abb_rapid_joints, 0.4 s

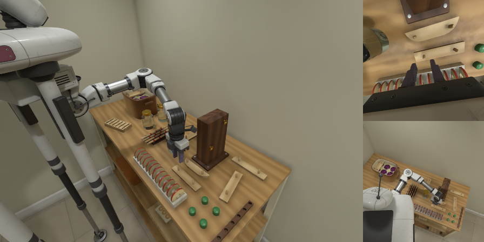R joints 22 96 99 110 87 79 -106, 355 -456 893, 0 0 -100, -41 -91 0, 34. Torso joints 666. Base. Camera -151 -748 1456, 75 40 -53, 44 -90 -4
MoveAbsJ [21.6,96.4,98.9,109.9,86.7,79.3,-106.3], vmax, fine, tool0;
g_MoveTo 34.1;
Set_torso [665.8];
Set_base [0.0,0.0,0.0];

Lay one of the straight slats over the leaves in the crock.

MoveAbsJ [23.5,92.7,104.6,108.9,92.5,75.8,-108.0], vmax, fine, tool0;
Set_base [-0.1,-0.1,0.0];
